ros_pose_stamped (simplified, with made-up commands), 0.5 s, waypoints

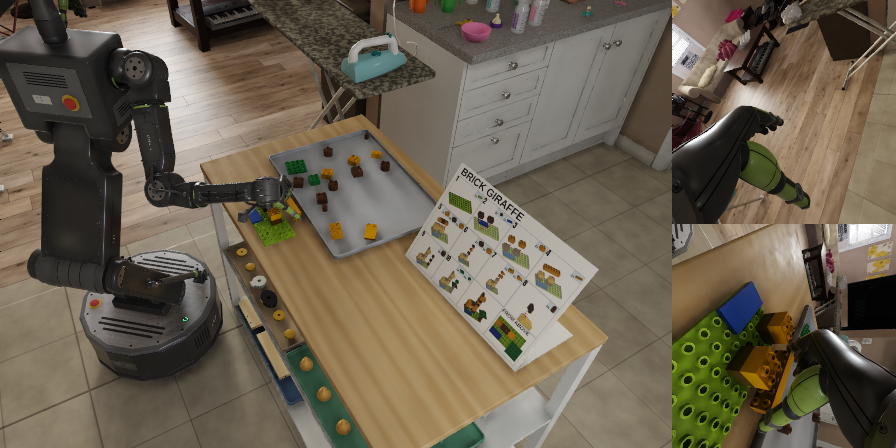R -2 -606 30, 35 -45 -82, 78 63 -1, 72, tips 15 -12 123, 16 105 124, 6 44 75, -10 41 66, -22 39 59. L 443 259 336, 0 0 -100, -100 0 0, 96, tips 15 12 123, 21 -106 124, 4 -106 125, -13 -107 122, -28 -104 102. Base. Camera -1135 -978 1070, 71 14 -69, 20 -98 0
right_pose: {position: {x: -0.0022, y: -0.6064, z: 0.0301}, orientation: {x: 0.411, y: 0.861, z: -0.133, w: 0.269}}
right_gripper: {position: 0.0716}
right_thumb: {thumb_x: 0.0152, thumb_y: -0.0121, thumb_z: 0.1230}
right_index: {index_x: 0.0156, index_y: 0.1054, index_z: 0.1238}
right_middle: {middle_x: 0.0059, middle_y: 0.0435, middle_z: 0.0747}
right_ring: {ring_x: -0.0096, ring_y: 0.0405, ring_z: 0.0657}
right_little: {little_x: -0.0215, little_y: 0.0393, little_z: 0.0591}
left_pose: {position: {x: 0.4428, y: 0.2588, z: 0.3355}, orientation: {x: 0.707, y: -0.707, z: 0.000, w: 0.001}}
left_gripper: {position: 0.0960}
left_thumb: {thumb_x: 0.0150, thumb_y: 0.0120, thumb_z: 0.1231}
left_index: {index_x: 0.0211, index_y: -0.1056, index_z: 0.1242}
left_middle: {middle_x: 0.0040, middle_y: -0.1062, middle_z: 0.1253}
left_ring: {ring_x: -0.0126, ring_y: -0.1069, ring_z: 0.1215}
left_little: {little_x: -0.0282, little_y: -0.1044, little_z: 0.1022}
base: {forward: 0.0000, left: 0.0000, turn_left: 0.000}

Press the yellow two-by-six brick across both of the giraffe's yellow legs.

right_pose: {position: {x: -0.0022, y: -0.6064, z: 0.0283}, orientation: {x: 0.412, y: 0.861, z: -0.135, w: 0.267}}
right_gripper: {position: 0.0614}
right_thumb: {thumb_x: 0.0152, thumb_y: -0.0041, thumb_z: 0.1240}
right_index: {index_x: 0.0156, index_y: 0.1004, index_z: 0.1250}
right_middle: {middle_x: 0.0059, middle_y: 0.0435, middle_z: 0.0746}
right_ring: {ring_x: -0.0096, ring_y: 0.0404, ring_z: 0.0655}
right_little: {little_x: -0.0212, little_y: 0.0387, little_z: 0.0584}
left_pose: {position: {x: 0.4428, y: 0.2593, z: 0.3355}, orientation: {x: 0.707, y: -0.707, z: -0.001, w: 0.002}}
base: {forward: 0.0000, left: 0.0001, turn_left: 0.000}
